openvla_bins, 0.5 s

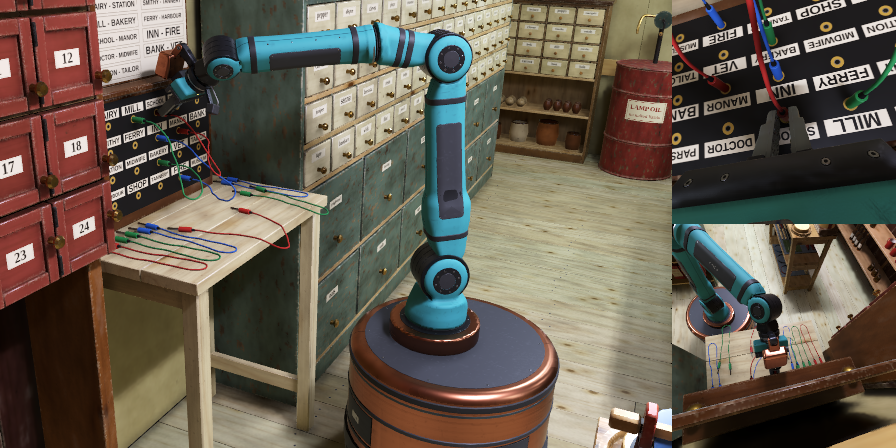R -431 -289 1801, -71 47 52, -41 32 -85, 14. Camera 678, 4 -93 -36

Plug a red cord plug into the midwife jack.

137 128 123 128 128 128 62
